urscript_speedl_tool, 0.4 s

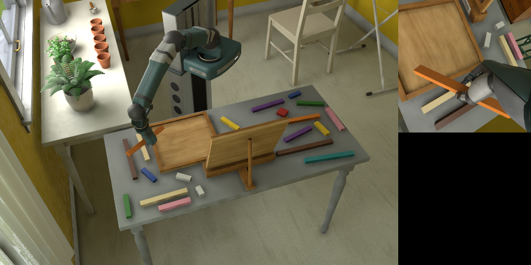R -323 1345 1268, -36 77 52, 57 62 -54, 8, tips 15 31 124, 16 65 125, 6 44 63. Base. Camera 2216, -4 72 69, 100 5 0

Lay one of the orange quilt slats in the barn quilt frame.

speedl(in_tool([0.130, 0.083, 0.033, 0.03, -0.50, -1.65]), a=5)
rq_move(255)
set_thumb([0.000, 0.000, 0.000])
set_index([0.000, 0.000, 0.000])
set_middle([0.000, 0.000, 0.000])
set_base([0.000, 0.000, 0.000])
